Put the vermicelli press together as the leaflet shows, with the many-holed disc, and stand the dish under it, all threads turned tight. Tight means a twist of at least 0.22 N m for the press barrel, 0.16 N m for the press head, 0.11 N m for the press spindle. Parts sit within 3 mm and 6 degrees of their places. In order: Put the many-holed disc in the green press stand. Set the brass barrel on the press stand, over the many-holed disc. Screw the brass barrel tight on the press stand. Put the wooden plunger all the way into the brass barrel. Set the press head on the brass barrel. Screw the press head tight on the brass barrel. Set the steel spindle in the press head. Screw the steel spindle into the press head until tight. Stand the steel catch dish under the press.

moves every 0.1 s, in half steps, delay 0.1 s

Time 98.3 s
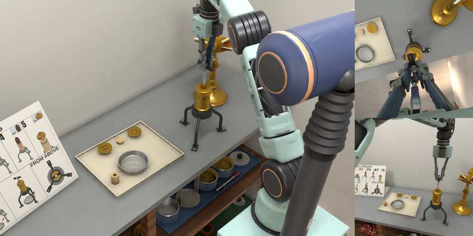C539 R528707575500600500574500568017e545629489

R500512500
R500510500
R500500500
R500500498
hold
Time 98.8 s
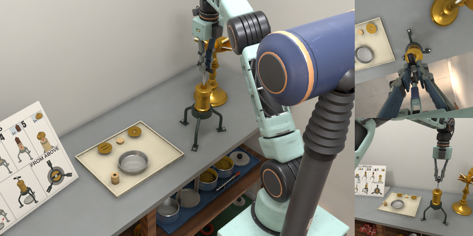C539 R528708576500600500574500568017e545630490

hold
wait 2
R502500498500546500500
R502500498500592500500
R500500498500610500500
R500500498498610500500
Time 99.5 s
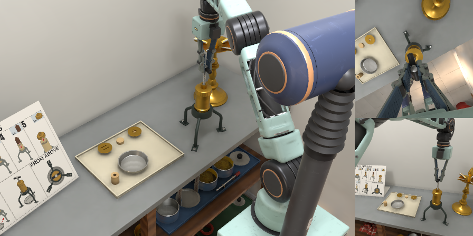C539 R528708576500600500592500539017e543630489

R500500498498612500500
R500500498500612498500
R500500498500610498500
R500500498498612500500
R500502498498610500500
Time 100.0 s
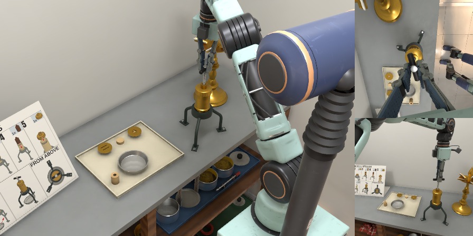C539 R528709576500600501580500440017e538631488

R500502498498604498540e471514498
R500502498500564498540
R500500500500522498540
R502498500500504500538
hold
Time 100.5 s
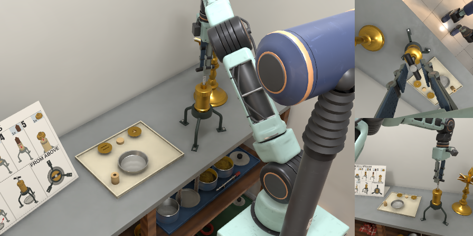C539 R528709575500600500522500402041e534633487

hold
R496500502500498500500
R475502511500490500500
R452504522500480500500
R447504529500476500500
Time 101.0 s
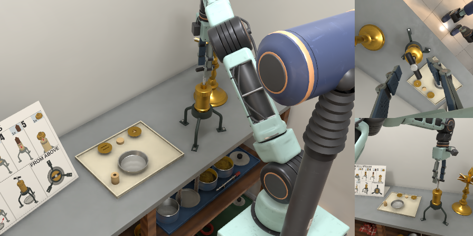C539 R526709576500600500524500403066e533634488

R458502534500478500500
R477500539500478500500
R489500544500476502500
R507502541500476502500
R524502533500478502500
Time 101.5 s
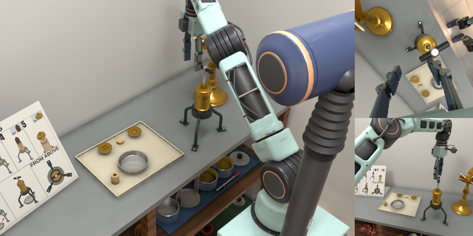C539 R517709586500600500545500411067e534646500

R535502520502478502500
R539502505502478500500
R536500485500478500500
R532500470500476500500
R523502457500476500500
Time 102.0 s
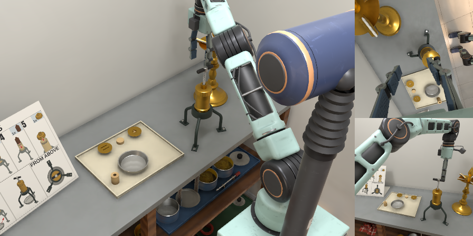C539 R525710589500600500563500422066e538646502

R508500449500478500500
R489502447500478500500
R474502451500478498500
R463500462500478498500
R452500474498476500500
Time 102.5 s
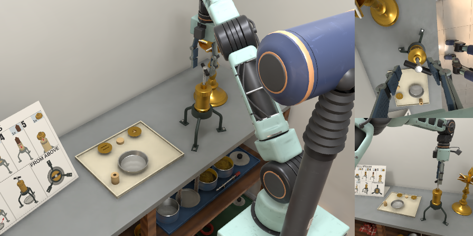C539 R526710577500600501578501438066e537633489

R451502492498478500500
R451502508500478500500
R461502523500478500500
R474502534500478500500
R491502539500478502500
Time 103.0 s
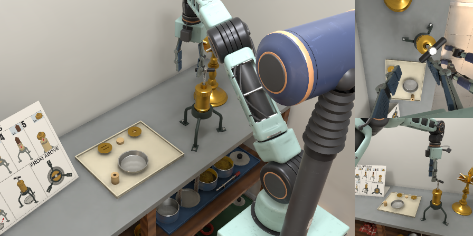C539 R513710575500600500590500457067e533636490

R507502539500478502500
R524502531500476500500
R535502522500476500500
R541502505500478502500
R545502488500478502500
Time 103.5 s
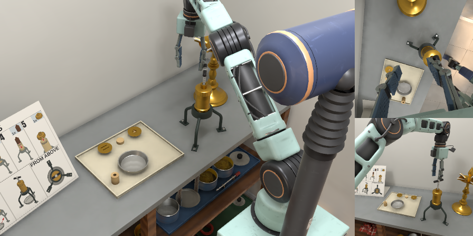C539 R516711584500600500597500477066e536643499

R541500473500478500500
R531500460500478500500
R516500448500478500500e500454450
R503500443500478498500e497458448
R485502447500478498500e498468456
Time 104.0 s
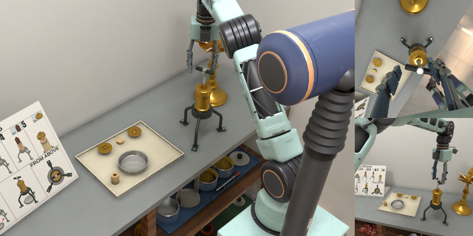C539 R526712576499600500600501499066e540632490

R472502455500476498500
R460502471500476500500
R454500486498478500500
R456502504498478500500
R464502517500478500500
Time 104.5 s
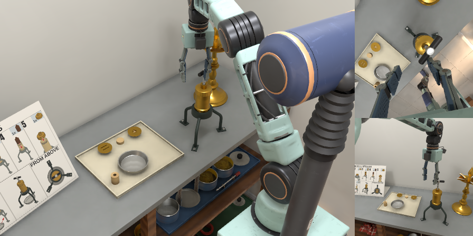C539 R518712566500600500598500520067e538627482

R477502529500478500500
R489502538500478500500
R507502539500478500500
R525502535500476502500
R539502525500476502500
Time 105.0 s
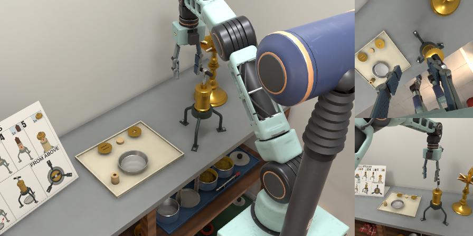C539 R513712574501600499591500541066e536634490

R548502512500478500500
R550502496502478500500
R548500478502478500500
R539500461500478500500
R529500456500478500500
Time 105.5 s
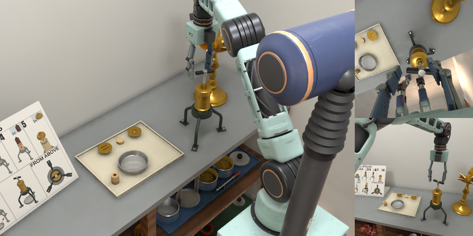C539 R525713575500600500580500560066e543631489

R514502470500486500500
hold
R500502500
hold
hold
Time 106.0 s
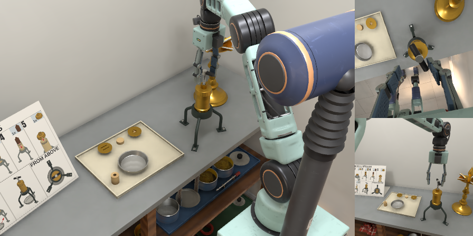C539 R528713569500600500573500568066e545625484

hold
R495500478500490500500
R491500459500480500500
R480500454500478500500
R467500466500478500500
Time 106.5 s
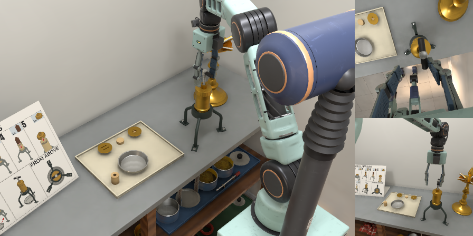C539 R528713565500600500568500573067e546623481

R462502485500476500500
R460502499498476500500
R464502517498478500500
R474502532500478500500
R491502539500478500500
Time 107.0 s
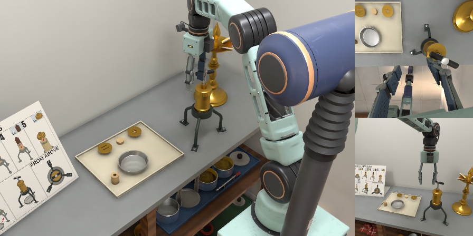C539 R518714562500600500551500586066e544623480

R507502541500478500500
R525502541500476500500
R537502536502476502500
R549502520502478502500
R555500503500478500500
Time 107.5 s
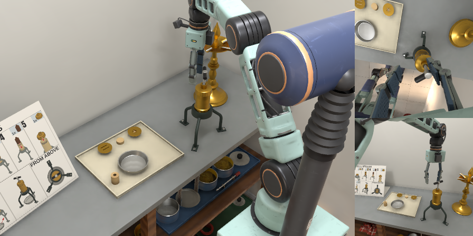C539 R521714572500600499531500595066e545629488

R555500487500478500500
R545502474500478500500
R533502461500478500500
R519500455500478500500
R504500451500476498500
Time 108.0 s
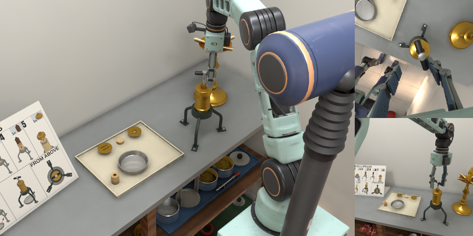C539 R534715568499600500510500599067e552623484

R489500457500476498500
R472502469500478500500
R464502484500478500500
R462502501500478500500
R462502517498478500500
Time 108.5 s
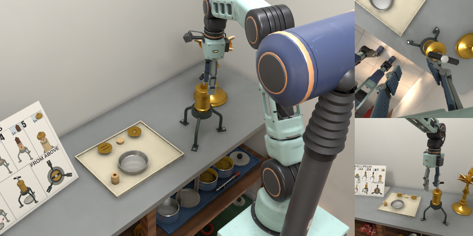C539 R530715558500600500488500599066e553619477

R474502532498478500500
R485502544500476500500
R502502548500476500500
R518502548500478500500
R533502540502478502500e507516525
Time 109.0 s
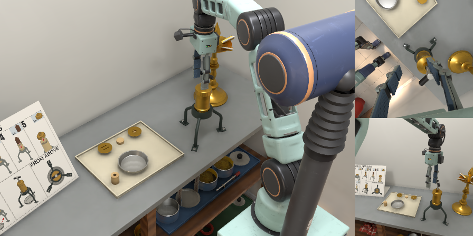C539 R524715567501600499467501594066e550625486

R544502531502478502500e512508515
R552502516502478500500
R553502503500480500500
R532500496500488500500
R508498499500496500489
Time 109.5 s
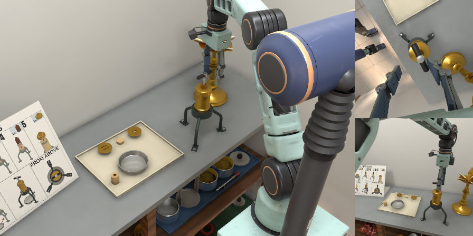C539 R536716574500600500448500585067e554627490

R479498507
R460498515500500500479
R455500512
R464500503
R480498499
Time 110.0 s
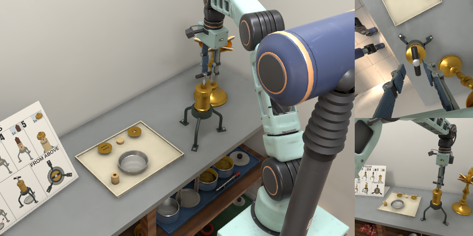C539 R531716575500600499446501584045e552629492

hold
hold
R500500500500500500463
hold
hold
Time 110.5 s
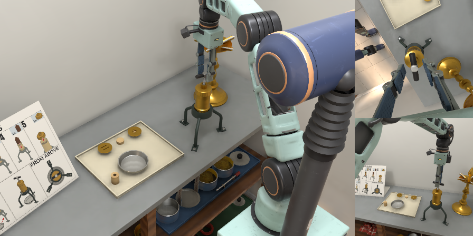C539 R528715575500600500446500584044e551629492

hold
hold
hold
R502500498500508500500
R502500498500546500500
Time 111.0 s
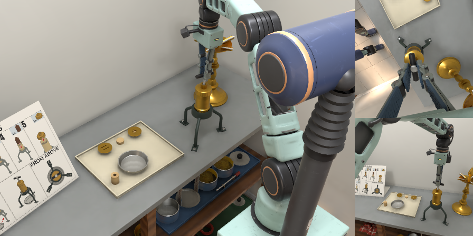C539 R528715576500600500447500585017e551629492

R502500498500588498500
R502500498500608498500
R502502498500610500500
R502502498498612500500
R502502498498608498500
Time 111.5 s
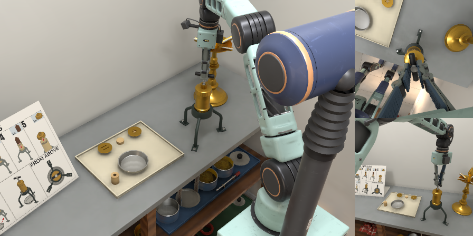C539 R528715576500600500528500596017e548630491

R501500496498584498500
R501500496498556500500
R501500496500542500500
R499500496498540498500
R499500496498540498500
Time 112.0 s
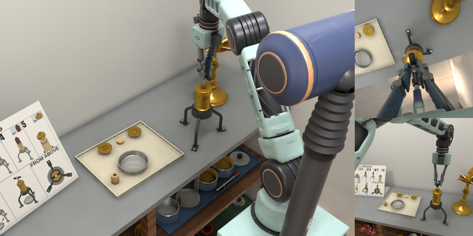C539 R528716576500600501579500561017e544630490

R500500498498542500500
R500500498500542500500
R498500500500538500500
R498500500500524500500
hold
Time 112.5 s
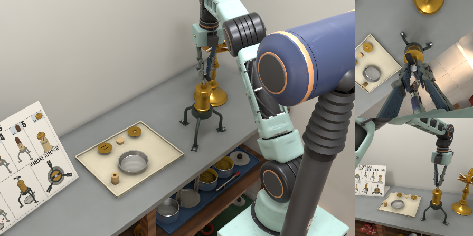C539 R528716575500600500595500530017e542631490

hold
R500500500500502500515
hold
hold
R500500500
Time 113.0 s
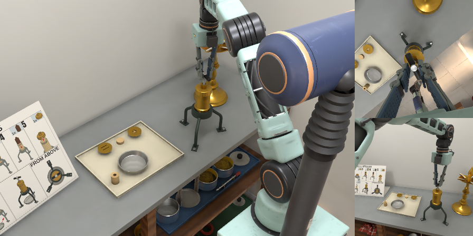C539 R528716575500600500596500529028e542631490

R500496500
R500474500
R500450500
R496440497502498502500
R487444492504494503500
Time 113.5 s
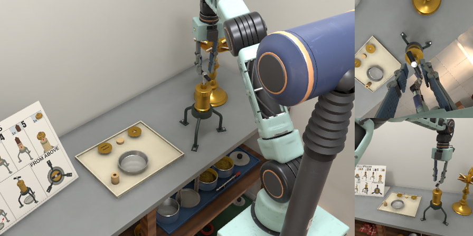C539 R528708575500600500596500529032e543630489

R472462483511488505500e497472460
R459484475515484506500e495462446
R448496470519480508500
R444498469523476507500
R441504463523476507500
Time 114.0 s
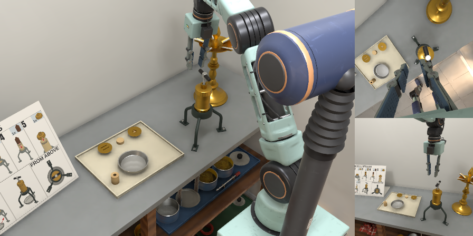C539 R518702570493599513591501542032e543622477

R438512459521474507500
R438526457519474504500
R436540456516472502497
R438554453512472500500
R446564454508476499497
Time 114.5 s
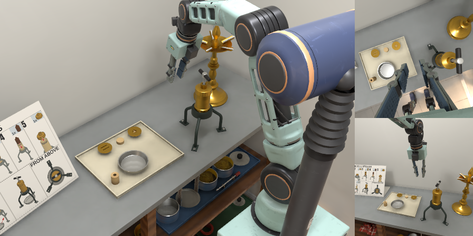C539 R501708558484595528577494563029e546614463

R452570456504478499500
R456574457502478498500
R456574457500478498500
R454576455502478498497
R456574455503478496500
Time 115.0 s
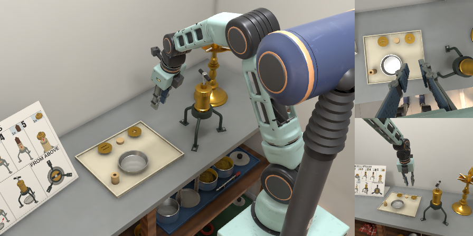C539 R487728546480594527562491578026e542616463

R456574453503476492500
R456570451505478489500
R457568447508478485500
R458562443512478480500
R460558443513478476500
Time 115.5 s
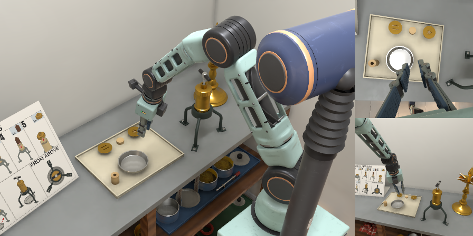C539 R475748532484595528542481589025e529621463

R463552444513478474500
R465546448511480472500
R467546450511482474500e427550437
R472546457509484477500
R484544472506490485500
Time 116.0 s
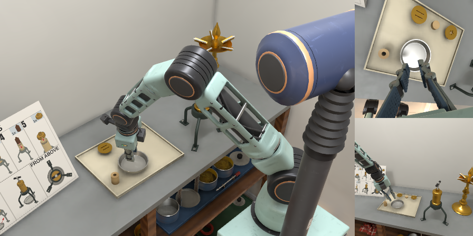C539 R465762518501593537517463591025e509632449

R492540487503496494500
R498524496
hold
hold
hold
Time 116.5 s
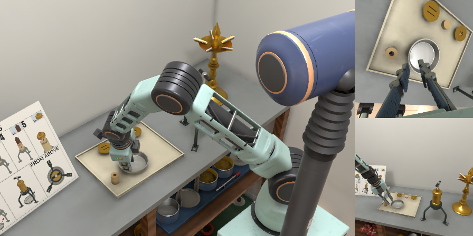C539 R463769515505592539512461591025e501639444

R502524498498498498495
R502546498
R502546502
R503532508
R503516506
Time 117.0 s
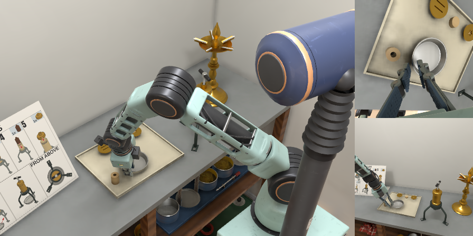C539 R464777515505592538511461592020e498644446

hold
hold
R500500500500498500480
hold
hold
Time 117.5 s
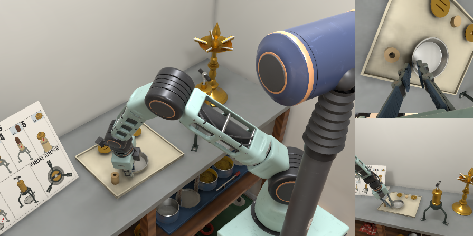C539 R464778516505592538511461592013e498645447

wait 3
R500500500
hold
hold
R500476502500502500500
R501454506500504500500
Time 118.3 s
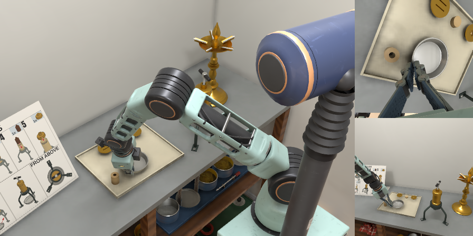C539 R464778516505592538511461592004e498645447

R504460516498512502500
R508482529496520502500
R509496539494526501500
R512500545494532501500
R514500549496534502500
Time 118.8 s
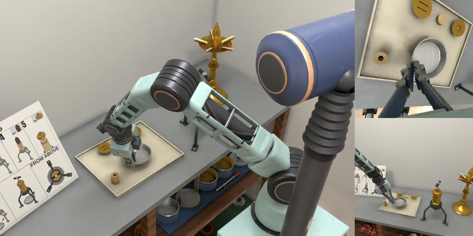C539 R465771521509593535524464590004e501642451

R514498549498534502500
R516494548498534502500
R516490548498534500500
R518488548498534500500
R518488548500534500500
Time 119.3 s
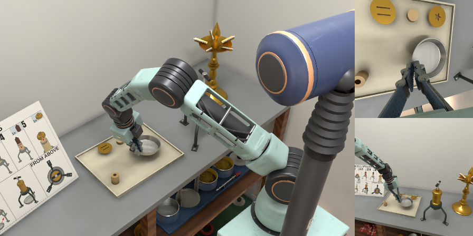C539 R470769535518595527553467579004e499648461

R520488550500534500500
R520490550500534498500
R520496548502534498500
R522502548501534496500
R524508549503534496500
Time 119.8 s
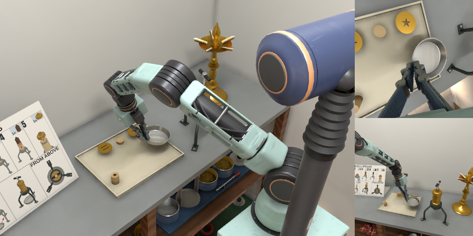C539 R475767548527594519575467558004e499656471

R526514549504534498500
R528518547504534498500
R532520546503530496500
R546522543503524496500
R563522536504516498500
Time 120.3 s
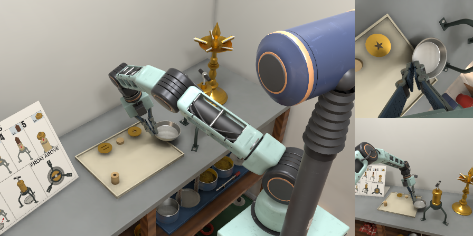C539 R483771561535593511588463530004e500670484

R572518529502508500500
R571512521
R567510518e509488509
R558510515
R552508514
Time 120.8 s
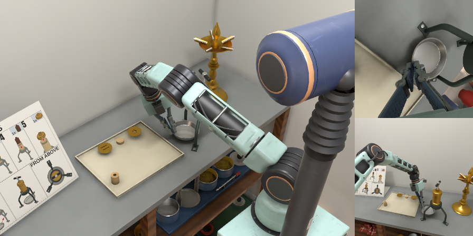C539 R501776569537592510590462523004e504670489

R548504512
R542504511
R533504508
R521502505
hold
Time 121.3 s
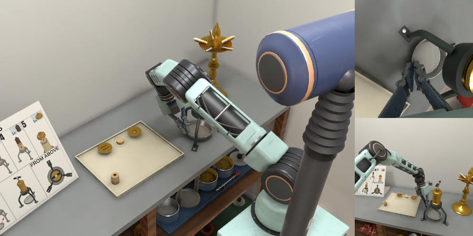C539 R514777572537592510589462523004e507667492

R500500500500500498500
hold
hold
hold
R500502500
R500506502
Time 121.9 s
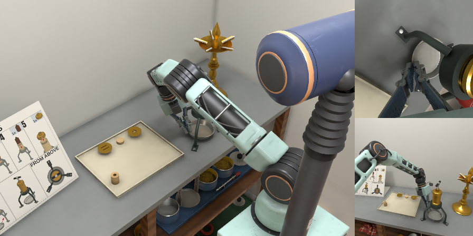C539 R515777572538592510589461523004e508668492

R500510502
R500512500
R500512498
R500512500
hold
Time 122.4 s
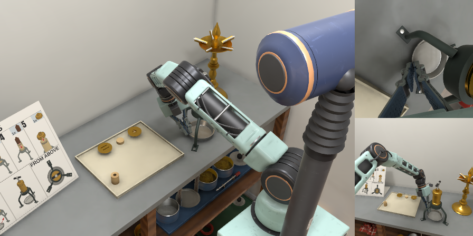C539 R514780572538592510589461523004e507670493

R500500500
hold
hold
hold
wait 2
R502500500500502502510
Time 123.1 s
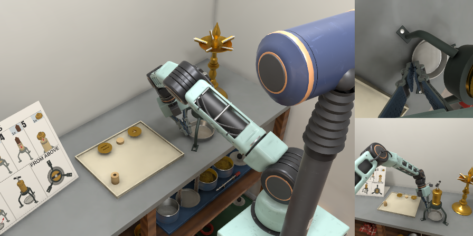C539 R515780572538592510589461523004e507669493

hold
R500500500500500500500
hold
R496492501
R490476497
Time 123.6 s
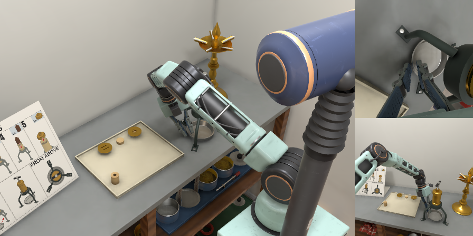C539 R515780572538592510589461523016e507669493

R477460495501500504505
R465450490503498510500
R450446488504498516512
R439444483507498521500
R433444482507498525510
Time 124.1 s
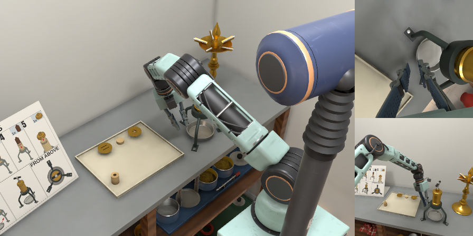C539 R507769570531594512592467523027e508660488

R435446482507498523500
R444454487507498521506
R457466491504498516500
R475478495503498510500
hold
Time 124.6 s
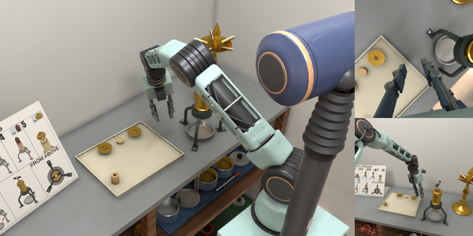C539 R491756566512598519596484523040e512646481

hold
R500502500
hold
hold
hold
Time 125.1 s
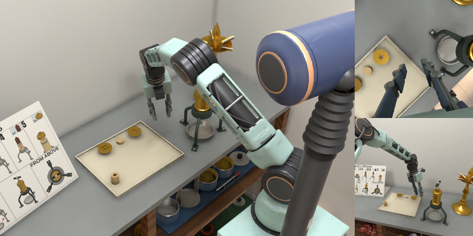C539 R490755566510598520596485523040e512645480

hold
hold
hold
hold
hold
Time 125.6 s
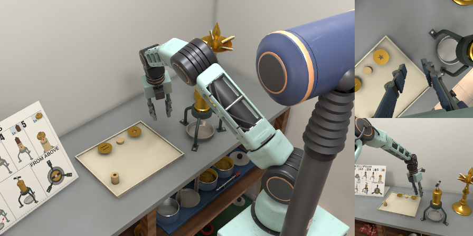C539 R490755566510598520596485523040e512645480

done
